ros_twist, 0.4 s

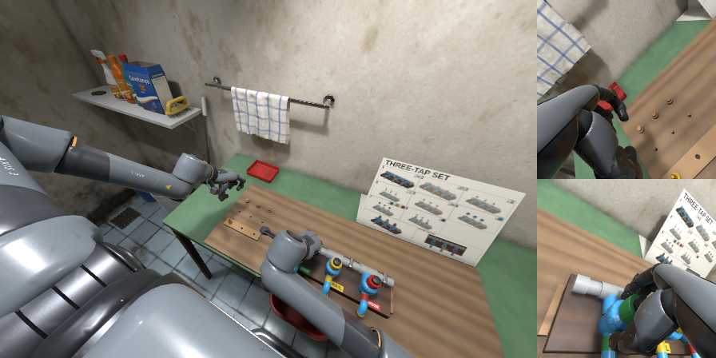R 409 69 106, 0 0 -100, 93 -37 0, 49, tips 16 14 124, 27 80 125, 6 79 125, -13 40 67. L 455 385 181, 1 0 -100, -99 16 -1, 22, tips 18 -20 108, 26 -73 109, 6 -44 75, -13 -40 66. Base. Camera 122 40 702, 63 35 -69, 48 -88 0

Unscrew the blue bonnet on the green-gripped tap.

right_twist: {linear: {x: 0.000, y: 0.000, z: 0.000}, angular: {x: 0.00, y: 0.00, z: 0.14}}
right_gripper: {position: 0.024}
right_thumb: {thumb_x: 0.000, thumb_y: 0.012, thumb_z: 0.000}
right_index: {index_x: -0.001, index_y: -0.014, index_z: 0.000}
right_middle: {middle_x: 0.000, middle_y: -0.013, middle_z: 0.000}
right_ring: {ring_x: 0.000, ring_y: 0.000, ring_z: 0.000}
left_twist: {linear: {x: 0.000, y: 0.000, z: 0.000}, angular: {x: 0.00, y: 0.00, z: 0.00}}
left_gripper: {position: 0.022}
left_thumb: {thumb_x: 0.000, thumb_y: 0.000, thumb_z: 0.000}
left_index: {index_x: 0.000, index_y: 0.000, index_z: 0.000}
left_middle: {middle_x: 0.000, middle_y: 0.000, middle_z: 0.000}
left_ring: {ring_x: 0.000, ring_y: 0.000, ring_z: 0.000}
cmd_vel: {linear: {x: 0.000, y: 0.000}, angular: {z: 0.000}}
